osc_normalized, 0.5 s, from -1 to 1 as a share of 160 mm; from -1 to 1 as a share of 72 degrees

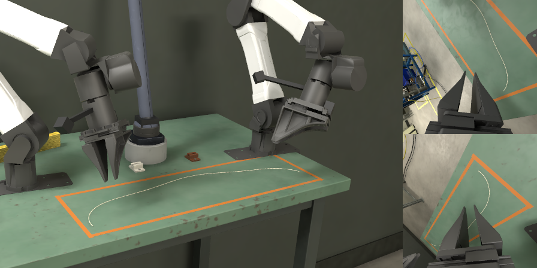R 225 -167 893, 34 19 -92, -53 -77 -36, 18. L 218 218 921, 21 -49 -84, -58 63 -51, 18. Camera 1107 -465 1305, -83 46 -33, 47 88 6

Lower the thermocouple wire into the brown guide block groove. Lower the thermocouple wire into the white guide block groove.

[0.004, 0.061, -0.058, -0.004, 0.102, -0.122, 0.52, -0.135, -0.116, -0.077, 0.155, -0.086, -0.447, 0.52]
